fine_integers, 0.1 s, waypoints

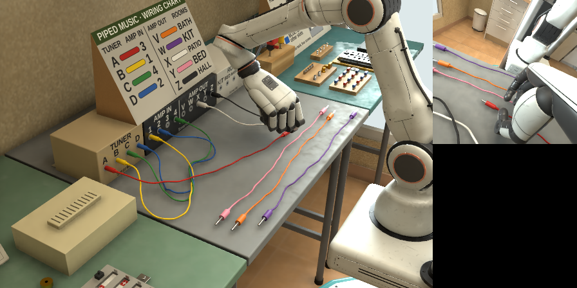R 462 -121 33, -2 -18 -98, -99 15 -1, 7, tips 24 46 155, 25 87 157, 9 61 106, -14 57 94, -30 55 84. Base. Camera -89 1112 800, 45 -72 -52, -85 -53 0
46169,-12127,3307,19587,-22811,1866,698,2420,4602,15482,2492,8726,15663,910,6134,10556,-1386,5718,9371,-3002,5519,8447,0,0,0

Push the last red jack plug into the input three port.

45834,-13101,1845,19649,-22686,1921,611,2424,4607,15482,2488,8669,15651,902,6157,10593,-1398,5801,9300,-3055,5568,8415,-27,28,0
